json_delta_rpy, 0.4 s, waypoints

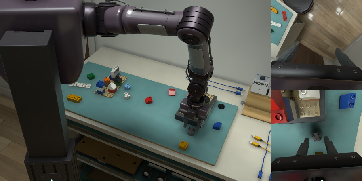R 49 -556 56, 0 0 -100, -52 -85 0, 44. L 432 351 456, 0 0 -100, 0 100 0, 110. Base. Camera -922 -262 991, 80 -5 -60, -5 -100 1

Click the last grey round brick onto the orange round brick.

{"right": {"position": {"x": 2.0, "y": -1.4, "z": -22.1}}, "left": {"position": {"x": 0.3, "y": -0.3, "z": 0.0}}, "base": {"forward": -0.1, "left": 0.0, "turn_left": 0.0}}
